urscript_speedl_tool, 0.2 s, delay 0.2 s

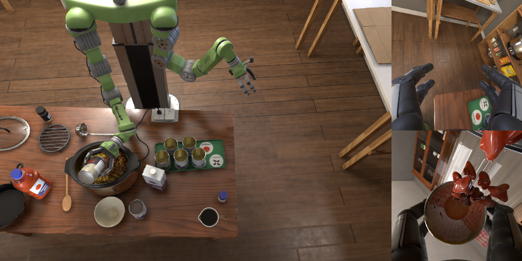R -450 1248 427, -48 -16 -86, 74 46 -49, 57, tips 19 -38 147, 18 35 147, -18 38 146, -18 -40 146. L 290 1248 884, 61 70 -36, -15 -35 -93, 91, tips 18 54 146, 18 -53 147, -18 -54 147, -18 54 146. Base. Camera 1551, 0 90 45, 100 -1 0

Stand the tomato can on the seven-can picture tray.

speedl(in_tool([0.000, 0.000, 0.000, 0.00, 0.00, 0.00]), a=5) # right
rq_move(168) # right
set_thumb([0.000, 0.000, 0.000]) # right
set_index([0.000, 0.000, 0.000]) # right
set_middle([0.000, 0.000, 0.000]) # right
set_ring([0.000, 0.000, 0.000]) # right
speedl(in_tool([0.000, 0.000, 0.000, 0.00, 0.00, 0.00]), a=5) # left
rq_move(72) # left
set_thumb([0.000, 0.000, 0.000]) # left
set_index([0.000, 0.000, 0.000]) # left
set_middle([0.000, 0.000, 0.000]) # left
set_ring([0.000, 0.000, 0.000]) # left
set_base([0.000, 0.000, 0.00])
